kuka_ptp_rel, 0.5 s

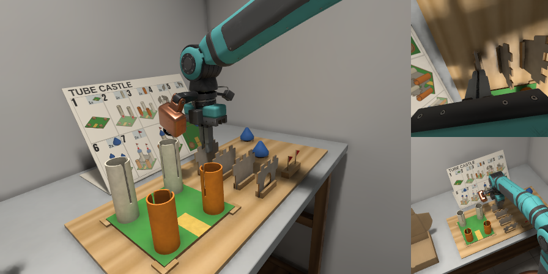R joints 10 1 112 0 67 -92, 634 -97 81, 0 0 -100, -99 14 0, 2. Camera 292 397 313, 54 -78 -32, -83 -55 -7

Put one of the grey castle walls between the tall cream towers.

PTP_REL {A1 -1.09, A2 -1.96, A3 -8.58, A4 -0.01, A5 10.56, A6 1.09}
GRIP(0.0)
